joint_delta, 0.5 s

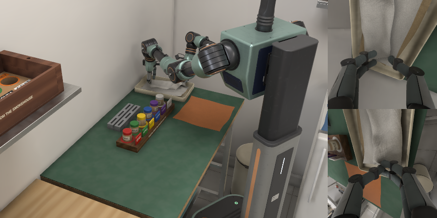R joints 49 -11 44 20 -104 69, 588 -38 65, -24 41 -88, 48 -74 -48, 0, tips 0 -4 142, 12 6 145, -12 4 145. L joints 51 -9 44 3 -83 -40, 700 110 63, 20 -17 -97, -67 70 -26, 24, tips 0 21 146, 12 -20 147, -12 -20 147. Torso joints 737. Base. Camera -928 1174 1106, 69 -49 -54, -57 -82 2

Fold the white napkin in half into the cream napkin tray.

R500500501500500500500t500516491i500485493m500487494 L559491346469550529501t500500500i500499500m500500500 B500500500
